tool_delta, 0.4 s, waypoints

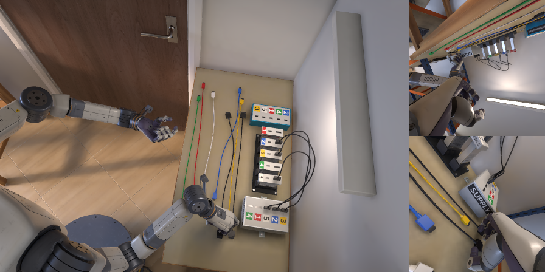R 110 1187 156, -4 95 -31, 99 0 -13, 23, tips 16 21 106, 17 73 107, 6 44 74, -10 40 66, -22 39 59. L -76 1011 488, 63 -77 -5, -54 -49 68, 11, tips 15 -29 124, 15 -65 125, 6 -44 74, -10 -40 66, -21 -39 59. Base. Camera 2000, 4 91 40, 100 -4 0

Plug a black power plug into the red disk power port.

R498502517501500499499t500500500i499499500m500500500r500500500l500500499 L500500500500500500499t500500500i500500500m500500500r500500499l499500499 B500500500
